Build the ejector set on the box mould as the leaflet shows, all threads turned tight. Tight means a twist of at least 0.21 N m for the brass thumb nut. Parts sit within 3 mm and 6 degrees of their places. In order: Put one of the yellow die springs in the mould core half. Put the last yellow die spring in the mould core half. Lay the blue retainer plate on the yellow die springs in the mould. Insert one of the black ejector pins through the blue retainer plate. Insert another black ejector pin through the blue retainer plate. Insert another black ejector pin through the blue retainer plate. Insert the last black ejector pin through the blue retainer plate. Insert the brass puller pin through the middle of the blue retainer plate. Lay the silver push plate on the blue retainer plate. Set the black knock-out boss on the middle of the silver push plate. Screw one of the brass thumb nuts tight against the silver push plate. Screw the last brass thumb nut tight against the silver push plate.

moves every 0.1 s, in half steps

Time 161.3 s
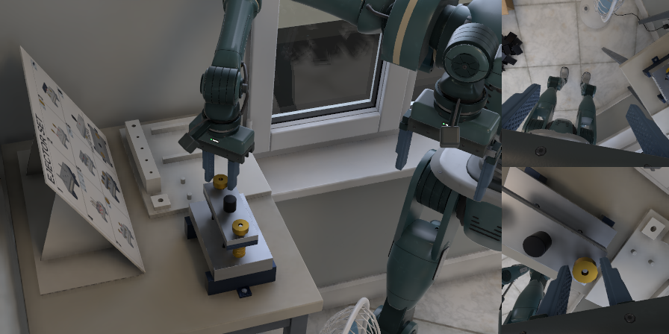C541 R494758542499600500411499545037e510686613 L576698477501600500415501552110e645654452

R500500500500496500500
R500500500500500500463
hold
hold
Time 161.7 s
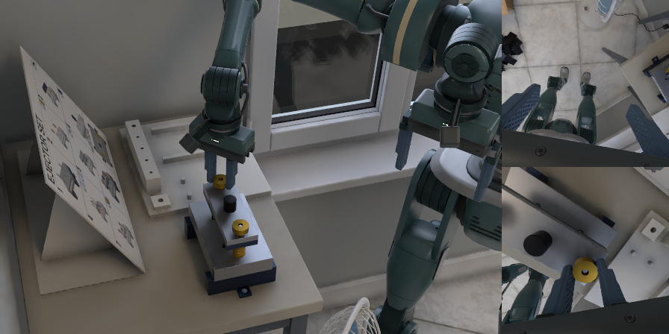C541 R494758542499600500411499545028e510686613 L576698477501600500415501552110e645654452

hold
R500500500500508500500
R500500500500546500500
R500500500500586498500
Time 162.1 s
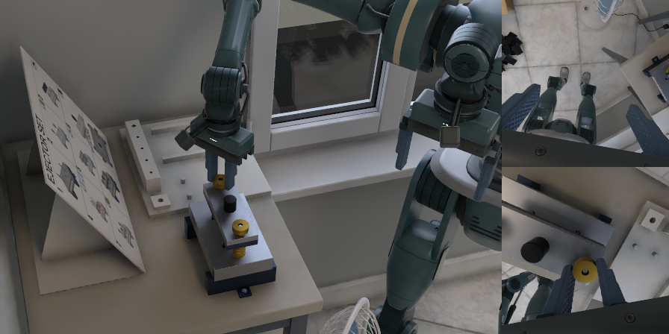C541 R494758542499600500423499564028e510686613 L576698477501600500415501552110e645654452

R502500500500606498500
R502500498500610498500
R502500498500610498500
R502500498500610498500
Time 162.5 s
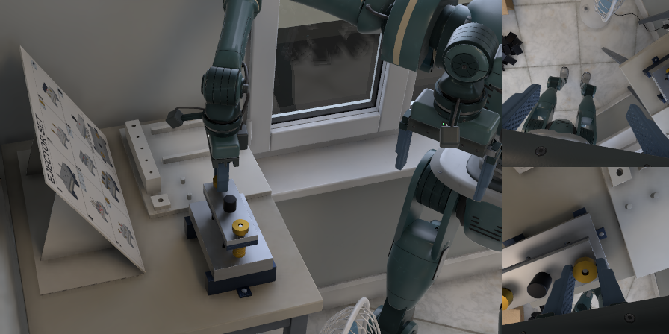C541 R494758542499600500494500600028e510686613 L576698478501600500415501552110e645654452

R502500498500610498500
R502500496500610498500
R502500496500610498500
R502500496500612498500
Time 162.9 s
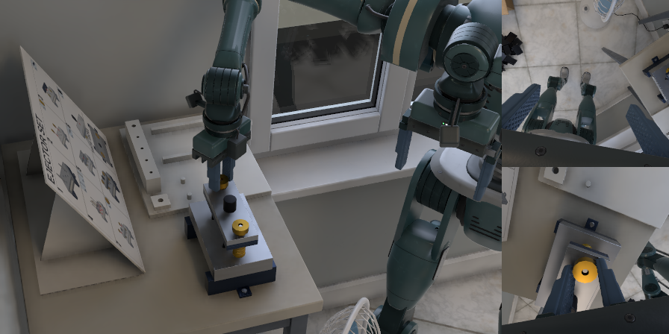C541 R494758542499600500569501572028e510686613 L576698478501600500415501552110e645654452

R502500496500612498500
R500500496500610498500
R500500496498610498500
R500500496498610498500
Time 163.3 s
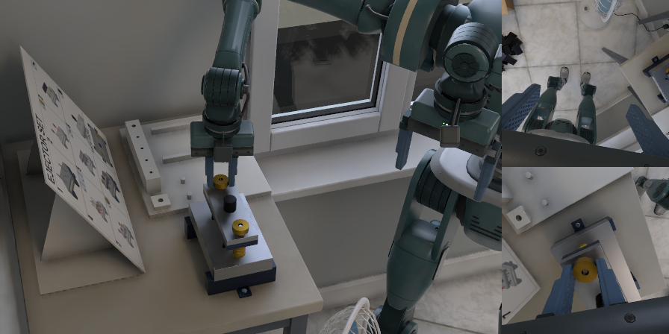C541 R494758542499600500600501498028e510686613 L576698478501600500415501552110e645654452

R500500496498610498500
R500500496498610498500
R498500496498610498500
R498500496498612498500
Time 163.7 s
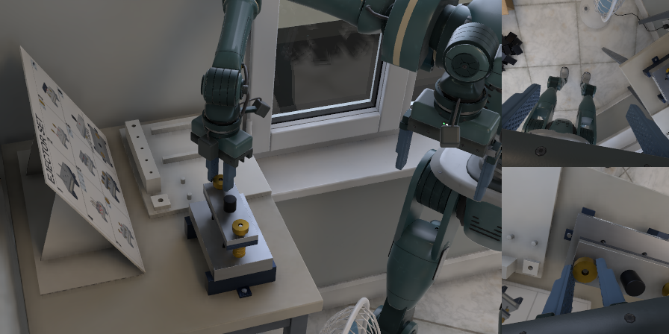C541 R494758542499600500567501425028e510686613 L576698478501600500415501552110e645654452

R498500496498610498500
R498500496498610498500
R498500496498612500500
R498500498498610500500e500508502 Le498500500
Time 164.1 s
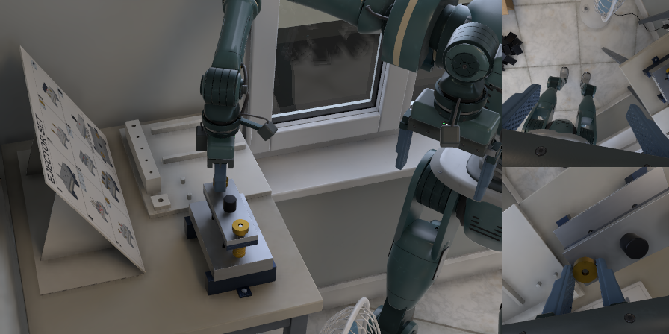C541 R494758542499600500491500400028e510686613 L576698478501600500415501552110e645654452

R498500498500610500500
R498500498500618500500
R498500498500616500500
R498500498500610500500
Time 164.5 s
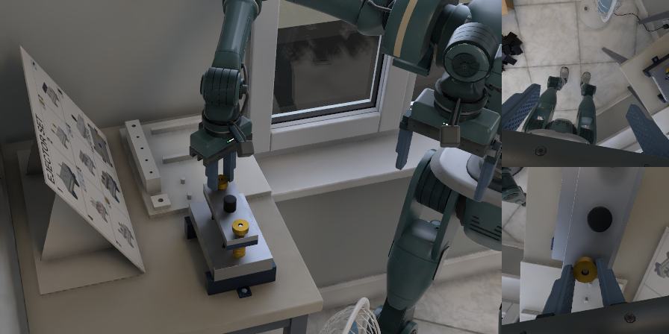C541 R494758542499600500421500439028e510687613 L576698478501600500415501552110e645654452

R498500500500610500500
R498500500500602500500
R498500500500566500500
hold
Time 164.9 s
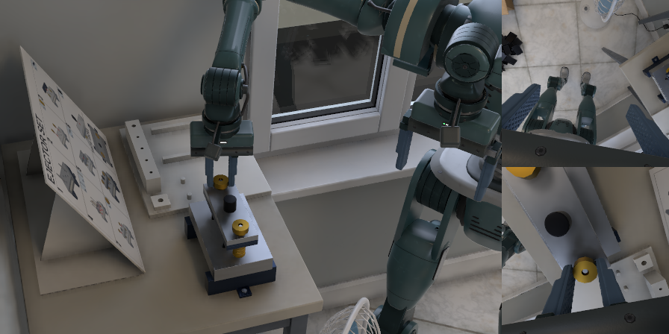C541 R494759542499600500400499494028e510687613 L576698478501600500415501552110e645654452

R498500500500504500500
hold
R498500500500500500510
R498500500500500500509
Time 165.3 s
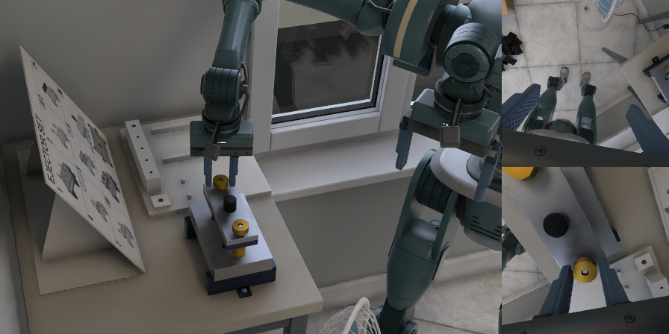C541 R494758542499600500400499495036e510687613 L576698477501600500415501552110e645654452

hold
R500500500
R500500500500492500500
R500500500500458500500
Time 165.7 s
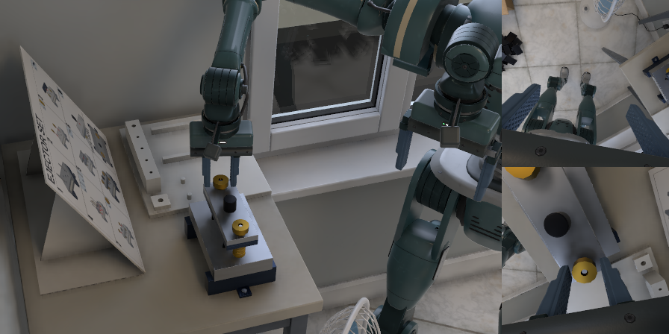C541 R494758542499600500401499488037e510687613 L576698477501600500415501552110e645654452

R500500500500422500500
R498500498500404500500
R498500498500400500500
R500500498500400500500
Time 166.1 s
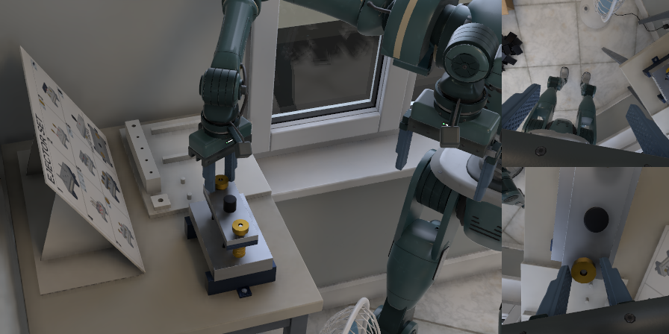C541 R494759542499600500432500427037e510687613 L576698477501600500415501552110e645654452

R500500498498400500500
R500500498498400500500
R500500500500400502500
R500500500500400502500
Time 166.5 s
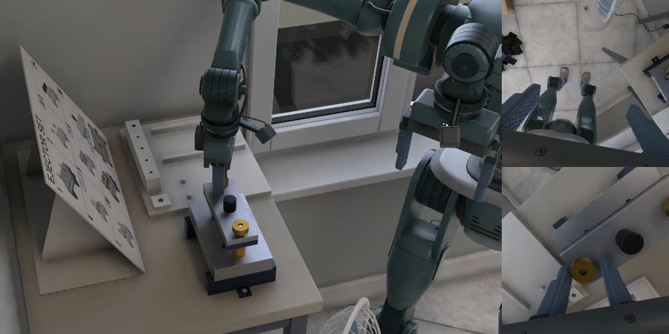C541 R494759541499600500500500400037e510687613 L576698477501600500415501552110e645654452

R500500500500400500500
R500500498500400500500
R502500498500400500500
R502500498500400500500
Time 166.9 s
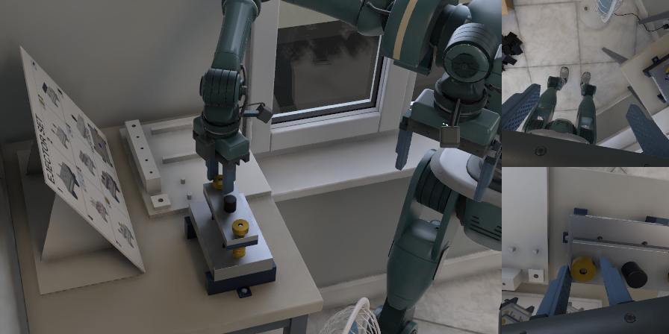C541 R494759541499600500568501427037e510688613 L576698477501600500415501552110e645654452

R502500500498406500500
R500500500498440500500
hold
hold
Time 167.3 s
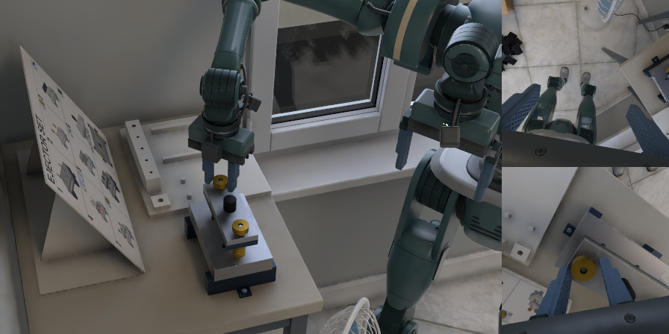C541 R494758541500600500589500455037e510687613 L576698477501600500415501552110e645654452

R500500500500500500463
hold
hold
hold
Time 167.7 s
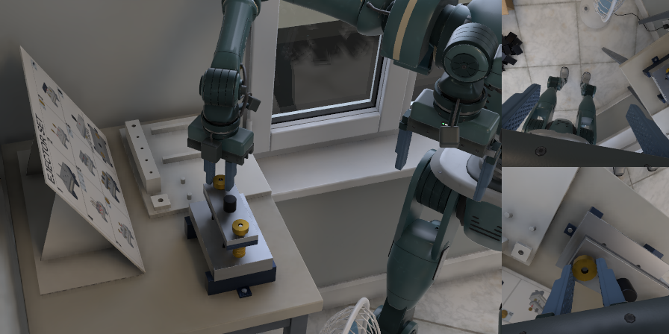C541 R494759541499600500589500455028e510687613 L576698478501600500415501552110e645654452

R502500500500508500500
R502500500500542500500
R502500500500578500500
R502500500500594500500
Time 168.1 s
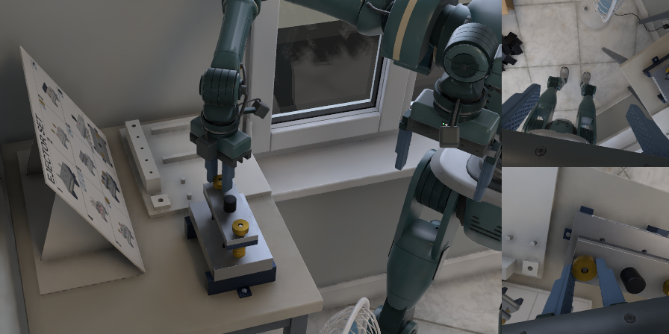C541 R493759541499600500566500425028e510687613 L576698478501600500415501552110e645654452

R502500498500598498500
R502500498500600498500
R502500498500600498500
R502500498500598498500
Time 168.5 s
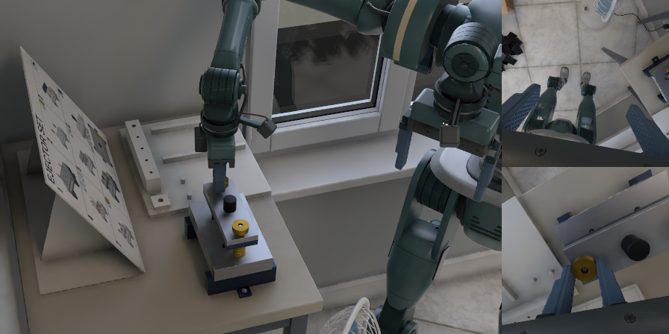C541 R493759542499600500500500400028e510687613 L576698478501600500415501552110e645654452

R502500498500598498500
R502500496500600498500
R502500496500600498500
R502500496500598498500
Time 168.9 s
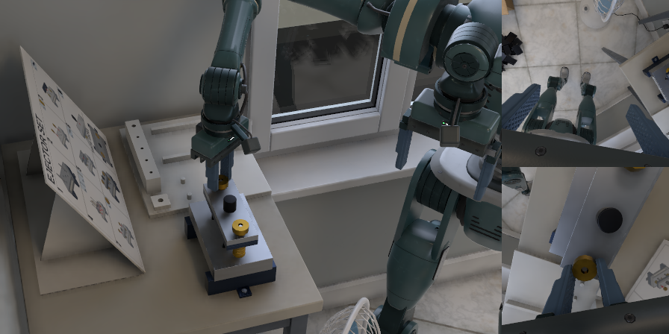C541 R493759542499600500433499425028e510687613 L576698478501600500415501552110e645654452

R502500496500592498500
R501500494500560498500
R501500494
R499500494498508500500
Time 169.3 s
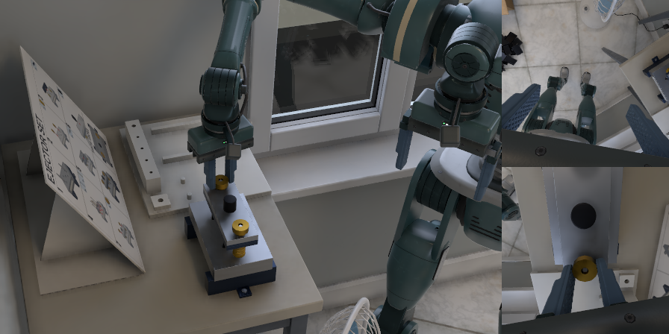C541 R494759542499600501413500451028e510687613 L576698478501600500415501552110e645654452

hold
R498500496498506500513
hold
hold
R500500498
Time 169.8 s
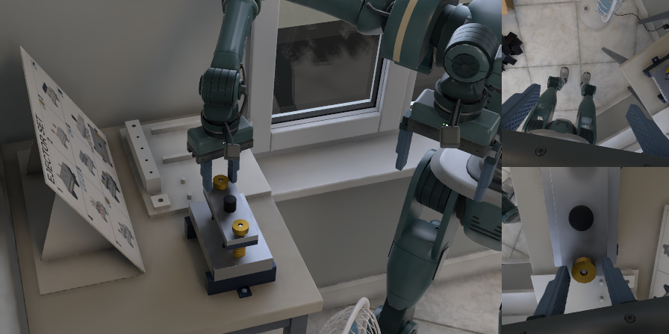C541 R493759542500600500412500453041e510687613 L576698477501600500415501552110e645654452

R500494500
R502468500500500500500
R508440501
R532426504
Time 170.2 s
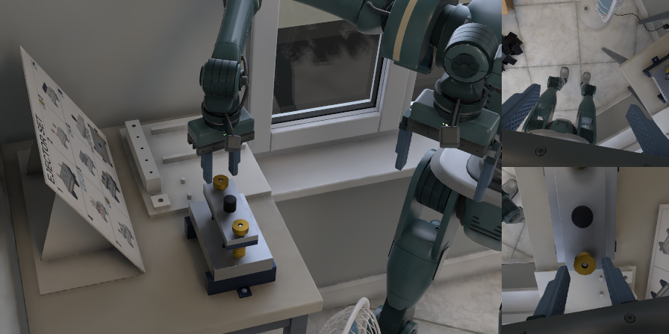C541 R494752542500600500412500453041e511685614 L576698477501600500415501552110e645654452

R550428505e514480522
R546448505
R530470503
R514488502
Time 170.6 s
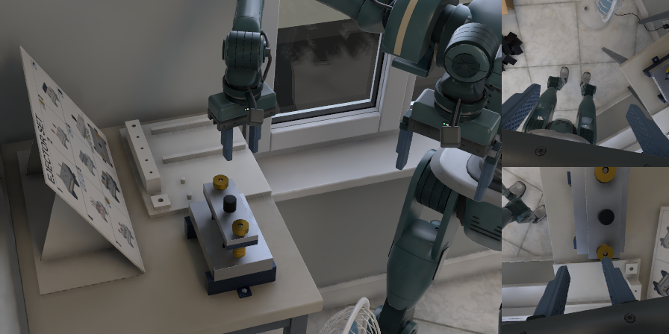C541 R503740543499600500412499453041e513682617 L576698478501600500415501552110e645654452

hold
hold
hold
hold
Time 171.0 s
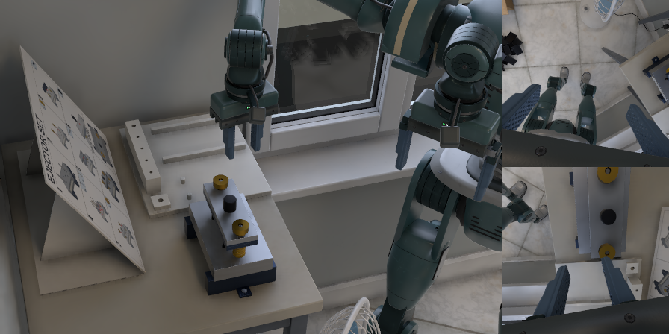C541 R504740543500600500412500453041e513681617 L576698477501600500415501552110e645654452

hold
hold
hold
hold
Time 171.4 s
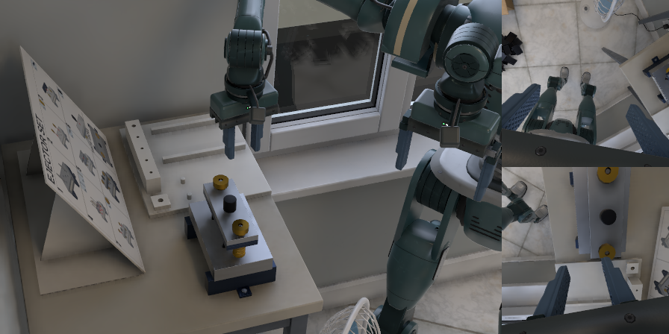C541 R503740543500600500412500453041e513681617 L576698477501600500415501552110e645654452

done
